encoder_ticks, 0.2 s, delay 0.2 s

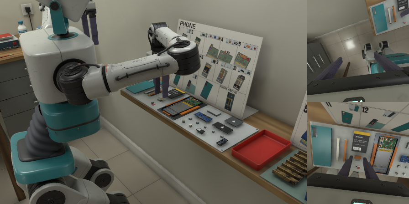R joints 101 23 -92 103 -79 90 -110, 413 -53 36, 0 0 -100, 17 -99 0, 42. L joints 150 69 -97 127 -41 114 -113, 235 281 218, 0 0 -100, 0 -100 0, 128. Torso joints 211. Base. Camera -87 -1009 569, 38 79 -47, 89 -45 -4
3201,2311,1005,3215,1144,3076,792,42,3749,2833,940,3491,1576,3342,764,128,211,0,0,2048

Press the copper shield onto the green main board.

3180,2311,991,3222,1120,3057,797,42,3749,2833,940,3491,1576,3342,764,128,211,0,0,2048
